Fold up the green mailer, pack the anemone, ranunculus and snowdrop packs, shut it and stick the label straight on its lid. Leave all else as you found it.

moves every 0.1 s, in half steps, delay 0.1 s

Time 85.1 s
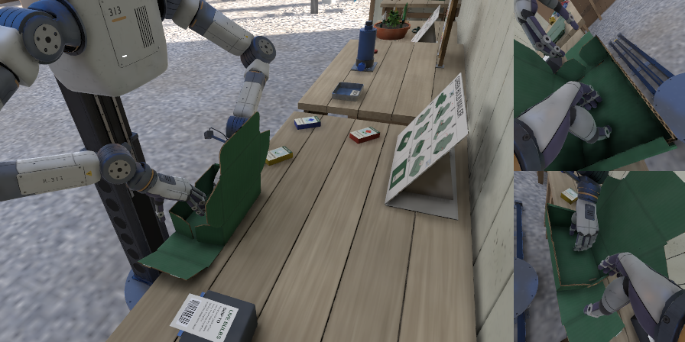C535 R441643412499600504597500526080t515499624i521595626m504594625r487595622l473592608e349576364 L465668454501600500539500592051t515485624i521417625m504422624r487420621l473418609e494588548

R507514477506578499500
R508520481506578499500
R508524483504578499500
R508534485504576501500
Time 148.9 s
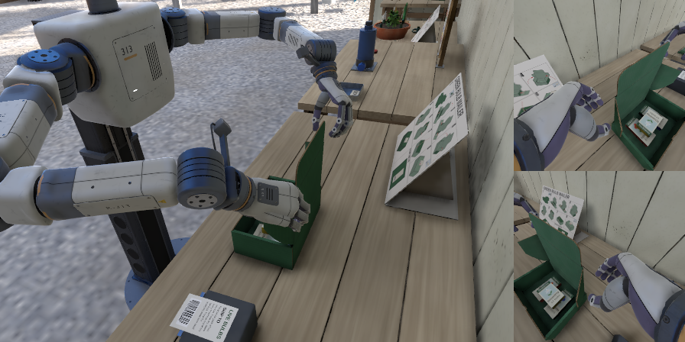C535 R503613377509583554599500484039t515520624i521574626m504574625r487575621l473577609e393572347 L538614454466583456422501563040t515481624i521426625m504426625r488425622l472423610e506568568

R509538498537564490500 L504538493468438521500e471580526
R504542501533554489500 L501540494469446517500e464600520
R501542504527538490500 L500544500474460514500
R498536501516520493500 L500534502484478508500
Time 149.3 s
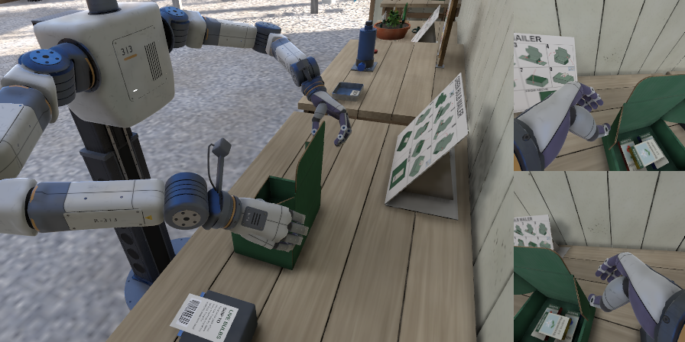C535 R505621377536568563587501450039t515520624i521574626m504574625r487575621l473577609e386574347 L539621453477568430405499531040t515481624i521426625m504426625r488425622l472423610e499584572

R500518500507508496500 L500518502
R500504500502502499500
R500500500 L500500500
hold
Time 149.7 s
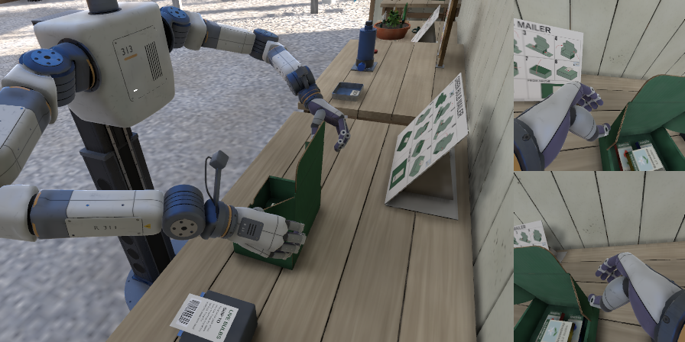C535 R505623377539566565585501447039t515520624i521574626m504574625r487575621l473577609e385575347 L539623453478565428404499528040t515481624i521426625m504426625r488425622l472423610e498586573

R500500502 L498502500
R495506513 L488506497
R491510522 L479510493
R492508527500498500500 L476508490498502500500
R496502526500496500500t500499500i500501500m500501500r500501500l500501500 L478502487498504500500t500501500i500499500m500499500r500499500l500499500
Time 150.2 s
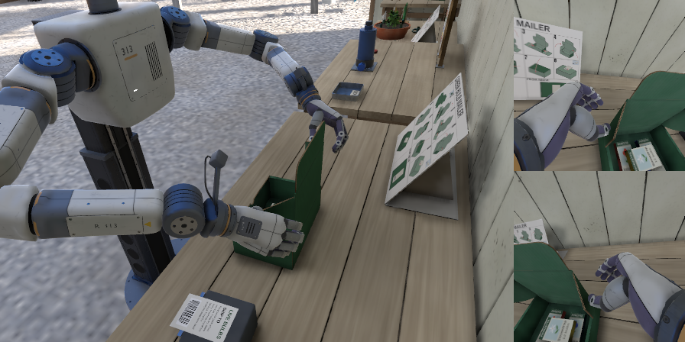C535 R504624380539566564585501447039t515520624i521574626m504574625r487575621l473577609e385576347 L536625452478565428404499528040t515481624i521426625m504426625r488425622l472423610e497588572

R500500525500494500500t500498500 L481498483500506498500
R504500526500490498500t500497500i500502500m500502500r500502500 L484500480500510498500t501503500i500498500m500498500r500498500
R508500527500488498500t500497500l500501500 L487500476498512500500
R512500527503486497500i501500500m499500500r500499500l499500500 L488500474496514501500t502502500i500500501m500500501r500500499
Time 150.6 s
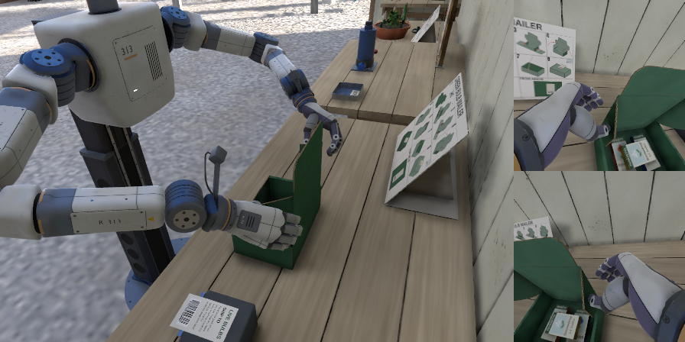C535 R504624385536565567588500452042t514518624i521576626m504576625r487577621l473578609e387577347 L532625448475565429406500533042t514482624i521425625m504424625r488424622l472422610e498589570

R517500533505488495500t501499500i500499500r500499500e526502502 L487500466493512503500m500501500r500501500
R520500536507490496500t501501500r500496500l500496500 L486502462491510504500t501500500i500501500r500504500l500503500
R521500534t501507499i500496499m500499499 L489500460t501493499i500503499m500502499
R520500527t502513498i500494499m501497499r500495500l500495500 L492500465t502487498i500506498m500503499r500505500l500506500
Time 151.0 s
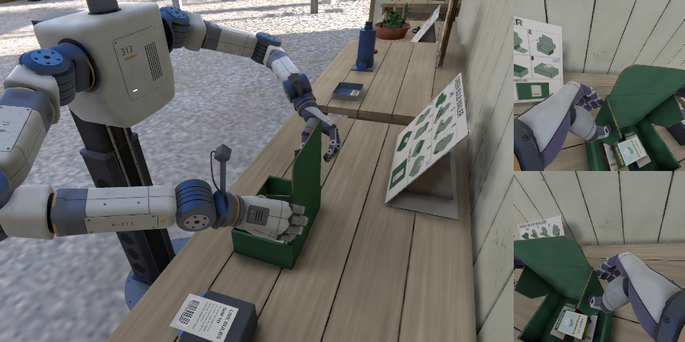C535 R507624392532562571591500459042t514518624i521575626m503575625r487574621l472576609e392578348 L530625442468561428408500540042t514483624i521425626m504425625r488426622l472423610e500589565

R520500521t503518497i500491498m501495499r500496500l500496500 L496500472t502482497i500508498m500504499
R519502517502500500500t502511498i500494499m500497500 L499502477t502488498i500505499r500503500
R516502512t501505499m500497500r500496500l500496500 L501502480t501495500i500504500m500502500r500503500l500503500
R512500509t501504499i500494499m500497500r500496500l500496500 L502500484t501496500i500506500m500503500r500503500l500503500
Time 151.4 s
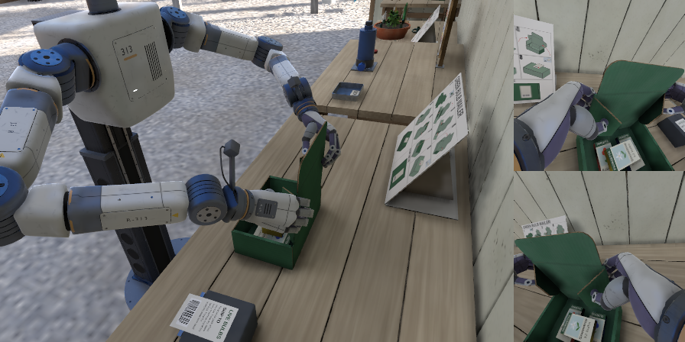C535 R511624396532562572591500459024t515531622i521569624m504571624r487570621l473572609e396579349 L529625436468561428408500540024t514469622i521430624m504429624r488430621l472428610e501591561

R511500507t501505500i500494500m500497500 L501500486t501496499i500506499m500503500r500503500l500503500
R511500507t502506499i500494499m500497500r500498500l500498500 L503500488t502493499i500506499m500504500r500503500l500503500
R509500504t502508499i500494499m500496500r500498500l500497500 L502502490t502492498i500506499m500504500r500503500l500503500
R509500504t502509498i500493499m500496500r500497500l500497500 L504502493t502492498i500506499r500503500l500503500
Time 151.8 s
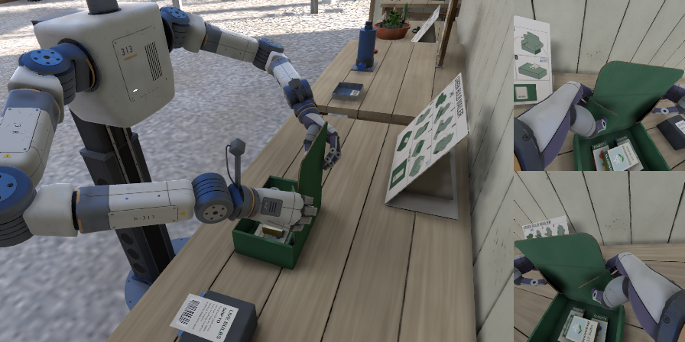C535 R513625397532561572591500459016t514535622i521564624m504567624r487566621l473568609e398580350 L530625434468561428408500540016t514465622i521436624m504433624r488434621l472432610e502592559

R509500504t502509498i499493499m500496500r500496500l500497500 L502500492t502492498i500506499m500504500r500503500l500503500
R507500506t501509497i499492498m500496499r500496500l500497500 L500500492t502492498i500506499m500504499r500503500l500503500
Rt501508498i500493498m500496499r500496500l500496500 L497500493t502492498i500506499m500504499r500503500l500503500
Ri500493498m500496499 Li499506498m500503499r500503500l500503500
